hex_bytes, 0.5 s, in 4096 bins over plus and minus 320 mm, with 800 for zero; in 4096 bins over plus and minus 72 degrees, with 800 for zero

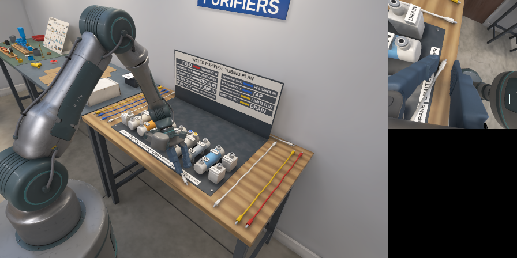R -30 663 659, 35 78 -52, -72 -13 -68, 30. Base. Camera 727, 2 57 82, 100 -4 0

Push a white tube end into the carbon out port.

7DB80084B7FC8017F7AB0800800800
